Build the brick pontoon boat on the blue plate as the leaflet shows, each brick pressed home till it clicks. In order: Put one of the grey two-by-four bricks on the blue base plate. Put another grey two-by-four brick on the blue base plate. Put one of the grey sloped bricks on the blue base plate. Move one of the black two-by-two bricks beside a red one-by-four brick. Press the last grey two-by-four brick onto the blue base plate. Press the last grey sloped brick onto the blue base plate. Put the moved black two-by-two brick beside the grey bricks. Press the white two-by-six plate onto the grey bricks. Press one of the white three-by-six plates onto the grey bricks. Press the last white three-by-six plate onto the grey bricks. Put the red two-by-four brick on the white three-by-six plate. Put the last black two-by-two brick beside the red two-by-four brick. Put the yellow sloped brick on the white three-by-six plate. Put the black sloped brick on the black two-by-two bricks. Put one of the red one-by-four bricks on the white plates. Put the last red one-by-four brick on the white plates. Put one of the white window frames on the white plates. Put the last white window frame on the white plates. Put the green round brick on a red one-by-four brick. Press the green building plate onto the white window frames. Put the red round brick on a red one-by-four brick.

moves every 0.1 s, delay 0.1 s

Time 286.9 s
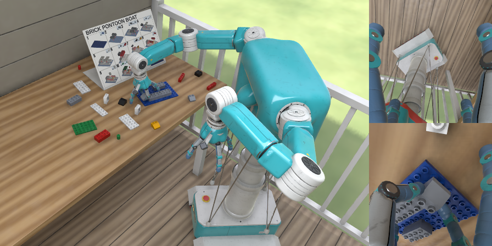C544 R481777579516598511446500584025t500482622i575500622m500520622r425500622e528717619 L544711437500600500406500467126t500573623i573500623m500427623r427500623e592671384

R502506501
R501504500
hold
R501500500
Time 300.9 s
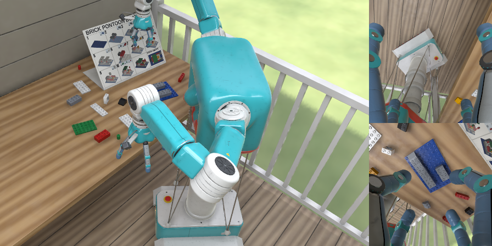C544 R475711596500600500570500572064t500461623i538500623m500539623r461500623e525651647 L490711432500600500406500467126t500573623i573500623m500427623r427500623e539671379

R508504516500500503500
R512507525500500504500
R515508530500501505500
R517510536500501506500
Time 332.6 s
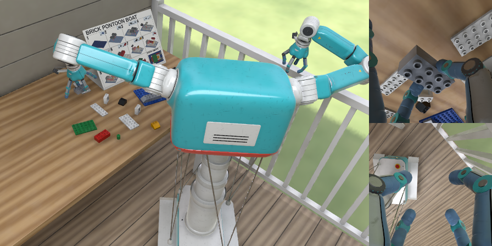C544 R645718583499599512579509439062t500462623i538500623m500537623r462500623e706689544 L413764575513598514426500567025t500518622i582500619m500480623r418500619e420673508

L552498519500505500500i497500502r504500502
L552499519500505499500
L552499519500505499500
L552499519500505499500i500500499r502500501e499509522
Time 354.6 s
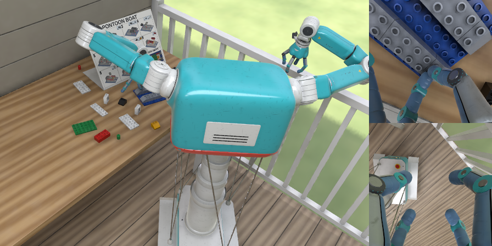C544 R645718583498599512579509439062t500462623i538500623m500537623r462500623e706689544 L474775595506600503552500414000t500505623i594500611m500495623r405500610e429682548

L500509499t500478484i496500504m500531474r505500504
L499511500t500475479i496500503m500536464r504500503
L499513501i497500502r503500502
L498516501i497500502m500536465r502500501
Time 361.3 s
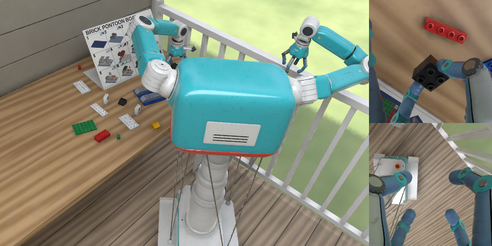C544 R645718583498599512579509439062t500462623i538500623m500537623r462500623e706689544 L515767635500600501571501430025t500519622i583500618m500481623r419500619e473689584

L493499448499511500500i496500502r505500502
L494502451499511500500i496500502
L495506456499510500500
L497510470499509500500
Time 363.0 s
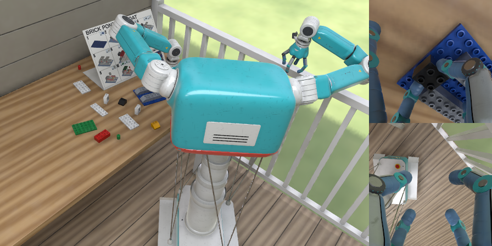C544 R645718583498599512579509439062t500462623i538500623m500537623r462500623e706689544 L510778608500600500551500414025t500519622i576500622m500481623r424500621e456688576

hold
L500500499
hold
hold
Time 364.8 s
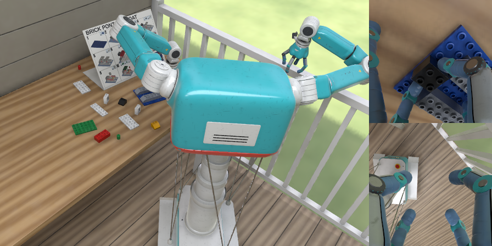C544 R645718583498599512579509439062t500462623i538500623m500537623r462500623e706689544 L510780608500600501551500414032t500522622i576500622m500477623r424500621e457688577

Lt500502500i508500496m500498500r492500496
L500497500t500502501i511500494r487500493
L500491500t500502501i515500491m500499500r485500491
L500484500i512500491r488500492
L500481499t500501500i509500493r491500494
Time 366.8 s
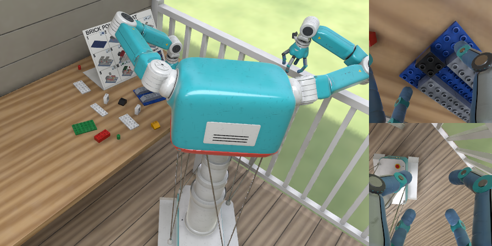C544 R645718583498599512579509439062t500462623i538500623m500537623r462500623e706689544 L510772608500600501551501414105t500560627i595500610m500442627r404500609e455684575

Lt500508497
hold
Lt500502500
hold
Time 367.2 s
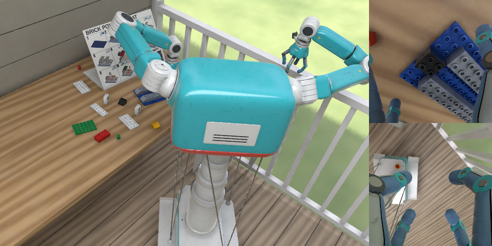C544 R645718583498599512579509439062t500462623i538500623m500537623r462500623e706689544 L510772608500600501551500414126t500572623i595500610m500428623r404500609e455684575

L500494499t500489500i501500499m500508500
L499483499t500488500m500512500
L491475494500495500500t500489499m500511499
L478474486500486500500t500492499m500510499
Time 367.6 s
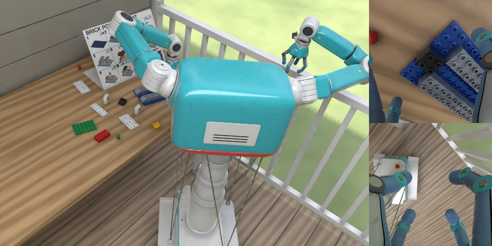C544 R645718583498599512579509439062t500462623i538500623m500537623r462500623e706689544 L510768608500600501552501415112t500562624i595500610m500437624r404500609e453680573

L467480478500479500500t500493500m500511500
L459489474500476500500t500494500m500512500
L456495472500475500500t500495500m500512500e467491464
L455498471500475500500t500494500m500512498e469493461
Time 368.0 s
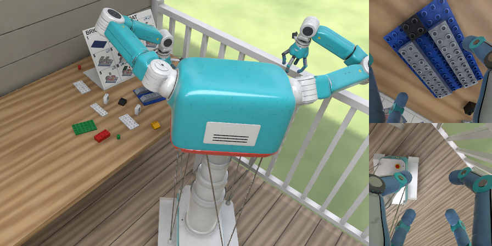C544 R645718583498599512579509439062t500462623i538500623m500537623r462500623e706689544 L497762600500600501573501431094t500555623i595500610m500448623r404500609e442676563

L455499472500475500500t500493500m500512494e472494459
L456500472499475500500t500492500m500512490e474497457
L455499472499474500500t500492499m500512490
L455499471499474500500t500492497m500511494
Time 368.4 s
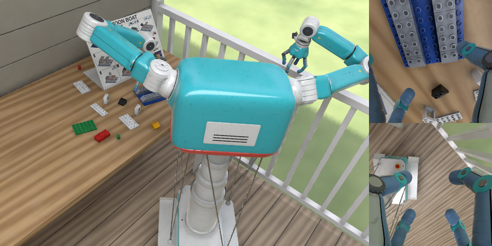C544 R645718583498599512579509439062t500462623i538500623m500537623r462500623e706689544 L475761586500600501595500468067t500546623i595500610m500465616r404500609e427673540

L455499471500475501500t500491493m500511497
L455498471500475501500t500489490m500509499
L456498472500476500500t500489491
L455499472500475500500t500491495
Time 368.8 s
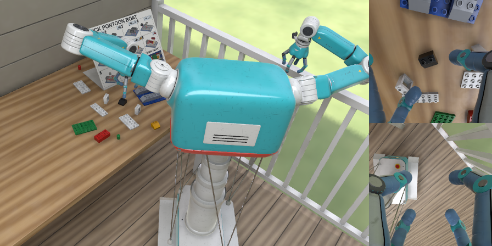C544 R645718583498599512579509439062t500462623i538500623m500537623r462500623e706689544 L458761576499600500600501501045t500535617i595500610m500476611r404500609e422673523

L455500472500475500500t500493498
L456501472500475500500t500494499
L459507473499475500500t500495500
L463516476499475500500i502500498
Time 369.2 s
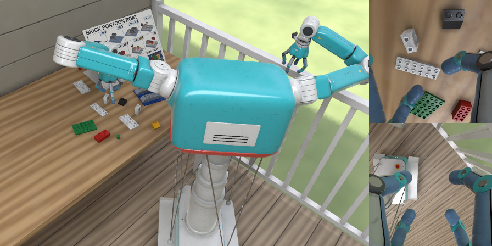C544 R645718583498599512579509439062t500462623i538500623m500537623r462500623e706689544 L439762564500600500592500538032t500525611i595500610m500479611r404500609e421673503

L474521484500477501500t500498500
L488522493500478501500
L497516498500485500500
L500507500500493500500
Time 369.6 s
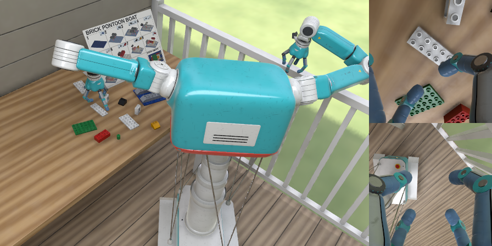C544 R645718582498599512579509439062t500462623i538500623m500537623r462500623e706689544 L427770557500600499573501569029t500521611i595500610m500479611r404500609e421673499

L500501500
hold
hold
L504507501500501500500
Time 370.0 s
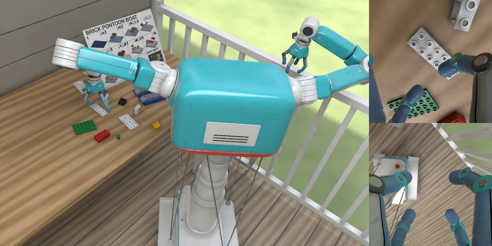C544 R645718583498599512579509439062t500462623i538500623m500537623r462500623e706689544 L427773557500600499568501573029t500521611i595500610m500479611r404500609e421673501

L507515502501501500500
L506519502501501500500
L504519501
L502517500500501500500
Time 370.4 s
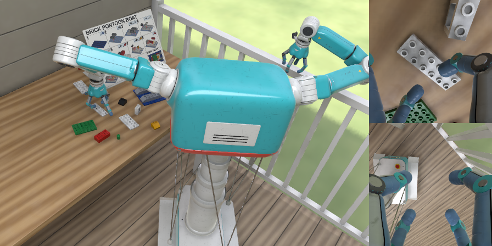C544 R645718583498599512579509439062t500462623i538500623m500537623r462500623e706689544 L430779558500600500569500572029t500521611i595500610m500479611r404500609e420674506

L500513499
L500506499
hold
hold
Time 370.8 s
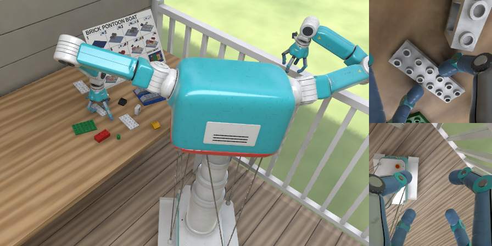C544 R645718583498599512579509439062t500462623i538500623m500537623r462500623e706689544 L430784558500600500570500572029t500521611i595500610m500479611r404500609e419676511

Lt500496500m500504500
Lm500505500
L500499500t500496500m500505500
Lt500496500m500505500
Lt500496500m500505500
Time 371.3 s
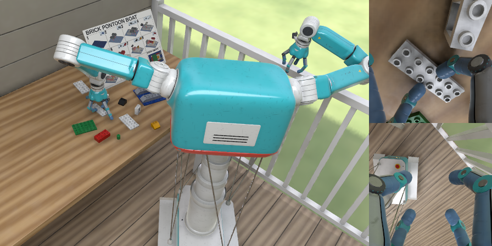C544 R645718583498599512579509439062t500462623i538500623m500537623r462500623e706689544 L430784558500600500570500572021t500517611i595500610m500483611r404500609e419676511

Lt500496500m500505500
Lt500496500m500505500
Lt500495499m500506499
Lt500494499m500507499
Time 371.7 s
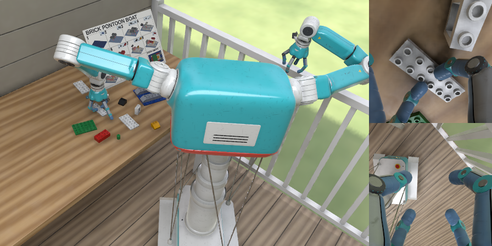C544 R645718583498599512579509439062t500462623i538500623m500537623r462500623e706689544 L430784558500600500570500572015t500514612i595500610m500486613r404500609e419676510

Lt500493499m500502498
hold
Lt500492498
Lt500492498
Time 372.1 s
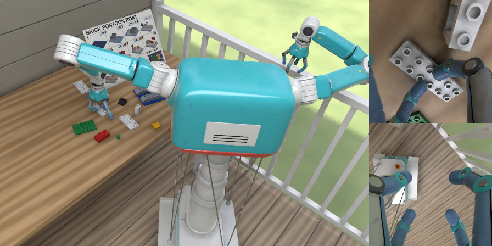C544 R645718583498599512579509439062t500462623i538500623m500537623r462500623e706689544 L430784558500600500570500572014t500512613i595500610m500484614r404500609e419676510

Lt500492498
Lt500496497i501500499m500507496
Lt500494494i499500500m500512493r502500501
Lt500493494i496500503m500513492r505500504
Lt500493495i495500504m500512494r507500506
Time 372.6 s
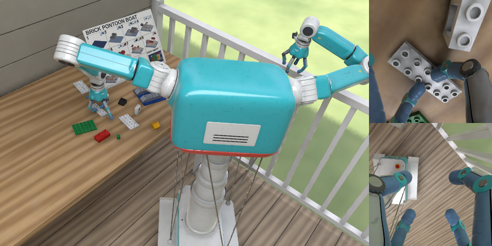C544 R645718583498599512579509439062t500462623i538500623m500537623r462500623e706689544 L430784558500600500570500572014t500510613i593500612m500482614r406500610e419676510

hold
Li499500501
hold
L499499499
L500490499
L502478501
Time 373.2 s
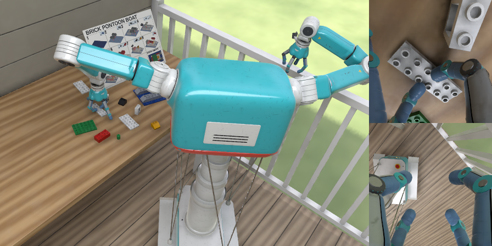C544 R645718583498599512579509439062t500462623i538500623m500537623r462500623e706689544 L430783558500600500570500572014t500510613i587500616m500482614r412500615e420676509

L511469506500501500500t500492494i499500500m500513492r501500501
L522467513500503500500i498500501r502500502
L533476521500504500500
L540487526500504500500i495500503r502500502
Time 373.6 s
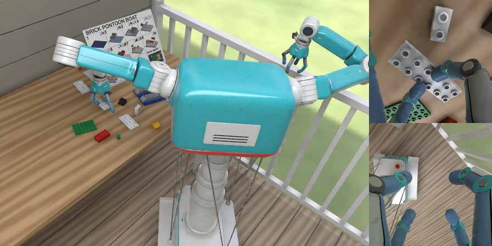C544 R645718582499599512579509439062t500462623i538500623m500537623r462500623e706689544 L436771562500600500572500570014t500510613i586500617m500482614r413500616e420674507

L544495528499505500500
L545498528500505500500i495500503e505503549
L545499528500504500500i496500502r501500500e508502550
L545498528500504500500r502500501
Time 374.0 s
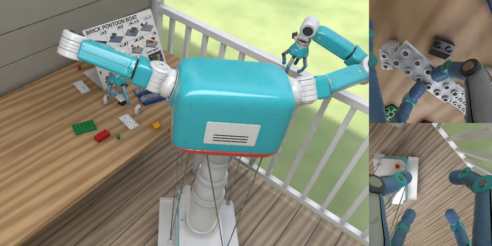C544 R645718583498599512579509439062t500462623i538500623m500537623r462500623e706689544 L453769572499600500576501565014t500510613i582500619m500482614r415500618e421675521

L545499527500504499500i497500501r503500502
L545499528500505499500i497500501r504500502
L545499528500505500500
L544499527501504500500i498500501r502500501
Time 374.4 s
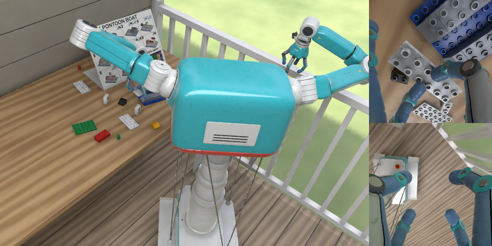C544 R645718583499599512579509439062t500462623i538500623m500537623r462500623e706689544 L473769584500600499580501560014t500510613i578500621m500482614r418500619e427677543

L542502526501504500500r502500501e529504542
L537506523500504500500
L525510515500504500500
L513513507500503499500
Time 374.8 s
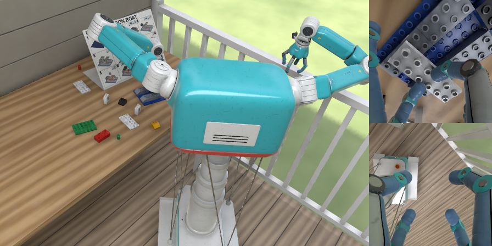C544 R645718583499599512579509439062t500462623i538500623m500537623r462500623e706689544 L491771596499600499584501555014t500510613i576500622m500482614r421500621e439680561

L504508502r502500501
L501502500501501500500
hold
hold
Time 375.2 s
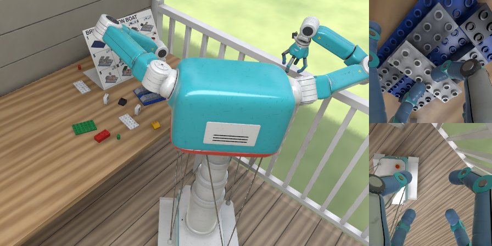C544 R645718583498599512579509439062t500462623i538500623m500537623r462500623e706689544 L494775598500600499585501552014t500510613i576500622m500482614r423500621e442683565

hold
hold
L499500499500500501500
L499502500
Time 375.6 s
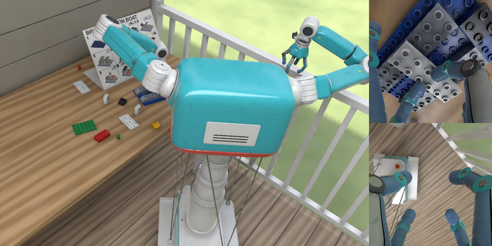C544 R645718583498599512579509439062t500462623i538500623m500537623r462500623e706689544 L494775598500600500585501552014t500510613i576500622m500482614r423500622e442683565

L499503500
L500504499
L500502499
L500500499499500500500
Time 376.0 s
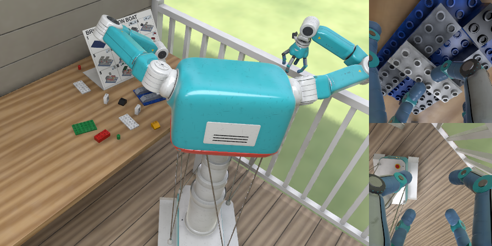C544 R645718583498599512579509439062t500462623i538500623m500537623r462500623e706689544 L494776598499600500585501552014t500510613i576500622m500482614r423500622e442684565

L500500499
hold
Lm500512493
Lt500496496i505500497m500509494r495500497
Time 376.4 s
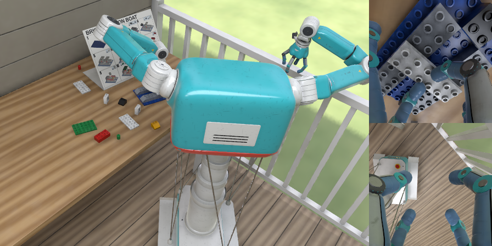C544 R645718583498599512579509439062t500462623i538500623m500537623r462500623e706689544 L494776598499600499585502552014t500510613i576500622m500482614r423500622e443684566

Lt500503497i513500493m500504496r487500492
Lt500508498i514500491m500500497r486500491
Lt500508499i511500493m500499498r487500491
Lt500507499i510500492m500497499r490500493
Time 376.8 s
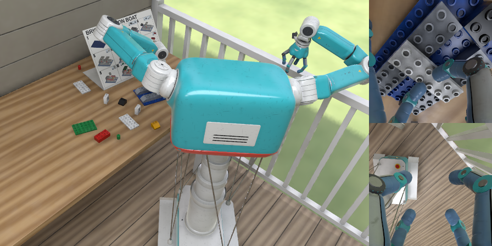C544 R645718583498599512579509439062t500462623i538500623m500537623r462500623e706689544 L494777598499600499585502552016t500513611i586500617m500484612r413500616e443684566

Lt500502500i508500494m500498500
Lm500499500
L500497499
L500490499
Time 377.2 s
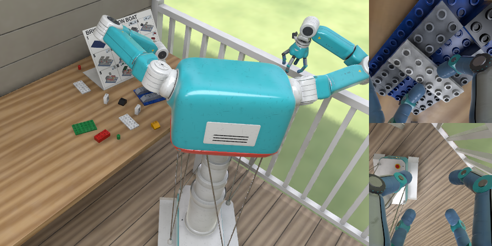C544 R645718583498599512579509439062t500462623i538500623m500537623r462500623e706689544 L494777598499600499585502552024t500519611i596500609m500482611r405500610e443684566

L500483500500498500500t500504500m500496500r498500498
L500487500501489500500t500512500m500487500
L499495499501479500500t500515505m500480509
L499499499500475500500t500517510m500482510
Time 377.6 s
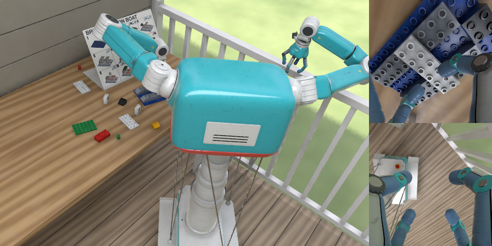C544 R645718583498599512579509439062t500462623i538500623m500537623r462500623e706689544 L494772598499600500579501561037t500526612i597500608m500475611r405500610e442682564

L500499499500474500500m500487508
L500498499500474499500
L499498499500474499500m500498501e501498500
L499499499501474500500
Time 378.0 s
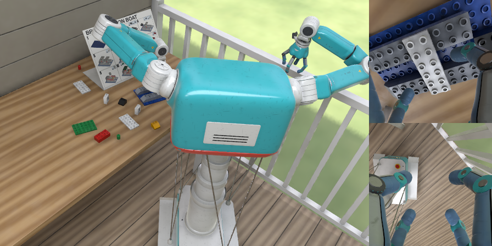C544 R645718583498599512579509439062t500462623i538500623m500537623r462500623e706689544 L494772598499600499554501584067t500540621i597500608m500460621r405500610e441682564

L500499500501475500500
L499499499500475500500t500501500
L499499499500474500500
L500498499501474500500t500501500
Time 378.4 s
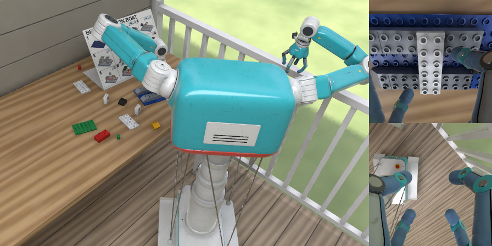C544 R645718583498599512579509439062t500462623i538500623m500537623r462500623e706689544 L493772598500600499518501598068t500540622i597500608m500459621r405500610e441682564

L500498499501474500500
L499499499501474500500
L499499499500476500500
L500499499500485500500e501499501
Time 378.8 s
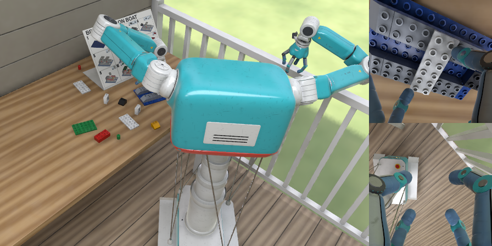C544 R645718583498599512579509439062t500462623i538500623m500537623r462500623e706689544 L493772598500600500479500598068t500541622i597500608m500459621r405500610e440682563

hold
hold
hold
L500499500
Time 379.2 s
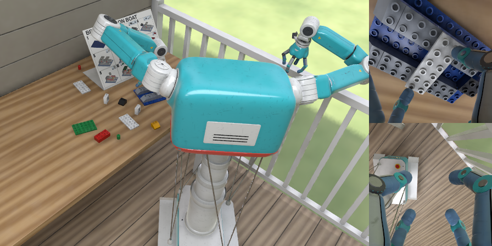C544 R645718583498599512579509439062t500462623i538500623m500537623r462500623e706689544 L493772597500600500466500594068t500541622i597500608m500459621r405500610e440682563

L501500500
L501504500
L500507500
L499507499
